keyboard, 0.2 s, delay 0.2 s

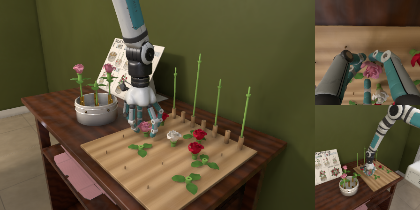R -48 372 724, 1 100 0, 98 -1 -20, 80, tips 0 -18 146, 17 -6 146, 37 51 147, -37 51 147, -17 -6 147. Base. Camera 418, 1 37 93, 100 -3 0

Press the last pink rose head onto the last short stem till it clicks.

> x1
